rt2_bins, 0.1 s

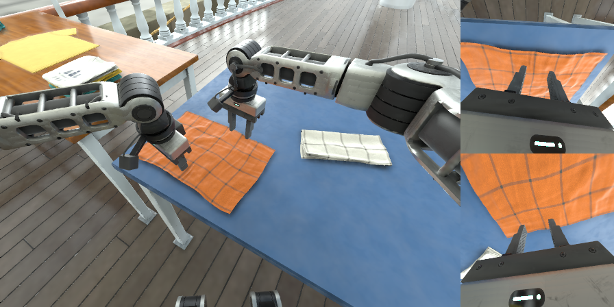R 537 -55 867, 2 0 -100, 63 77 2, 45. L 430 117 874, 18 -4 -98, 68 73 10, 43. Base. Head -3 50. Camera 117 -4 1265, 64 -3 -77, -5 -100 0

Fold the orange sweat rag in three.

0 132 128 126 128 129 130 151 124 121 125 128 134 133 146 128 128 128 128 128
